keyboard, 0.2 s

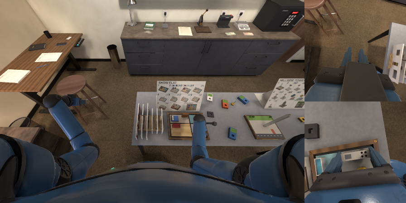R 437 900 326, 49 87 0, -1 0 -100, 79. L -500 650 434, 0 84 54, 100 0 -1, 24. Base. Head 0 56. Camera 951, 0 83 56, 100 0 0

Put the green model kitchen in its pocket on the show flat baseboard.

R> f5 x9
